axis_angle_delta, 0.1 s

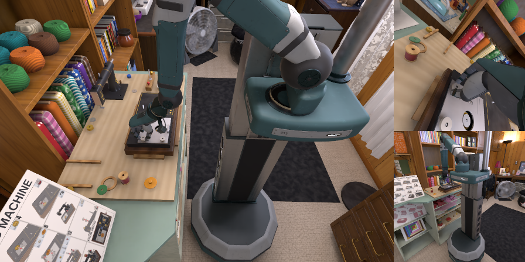R 21 -462 964, 0 -2 -100, -15 -99 2, 6, tips 15 33 124, 17 63 126, 6 45 69. Base. Camera 545 -262 1606, -66 1 -75, -2 100 2

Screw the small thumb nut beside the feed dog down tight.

position: 0.0 0.0 0.0; rotation: 0.24 0.69 -0.68 0.2; gripper: 1.2; thumb: 0.2 -0.5 0.0; index: -0.2 0.4 0.0; middle: 0.0 0.0 -0.1
base: 0.0 0.0 0.0
